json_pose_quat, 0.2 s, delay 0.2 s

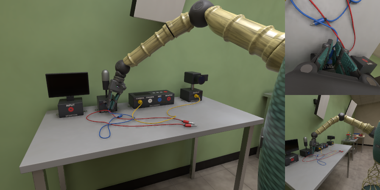R 920 -191 59, 13 34 -93, 50 78 36, 11. Base. Camera 209 443 372, 58 -77 -26, -80 -60 0
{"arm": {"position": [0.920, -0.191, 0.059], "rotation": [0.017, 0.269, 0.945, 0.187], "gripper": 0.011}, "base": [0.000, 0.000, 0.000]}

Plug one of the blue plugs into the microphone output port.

{"arm": {"position": [0.929, -0.197, 0.059], "rotation": [0.018, 0.269, 0.944, 0.187], "gripper": 0.000}}
